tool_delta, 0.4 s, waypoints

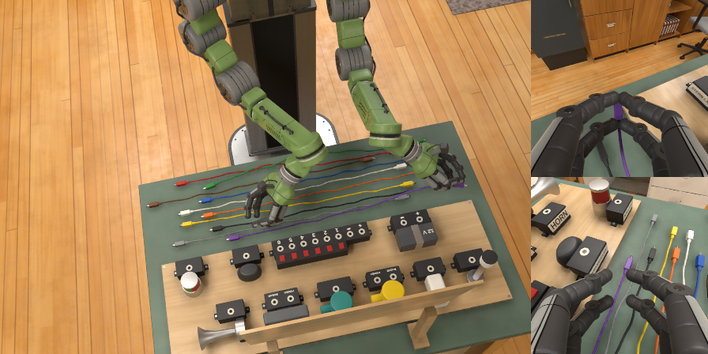R -133 1421 675, -59 70 -41, -56 1 83, 15, tips 18 -15 146, 18 16 146, -18 16 147, -18 -16 147. L 403 1401 762, 78 59 -23, -28 -1 -96, 0, tips 18 5 146, 18 -7 147, -18 -8 146, -18 7 146. Base. Camera 1496, -7 87 49, 100 8 0

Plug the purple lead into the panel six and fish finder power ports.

R522513552508516502501t500499500i500500500m500500500r500500500 L500500500500500500500t500496499i500505498m500502499r500497499 B500500500
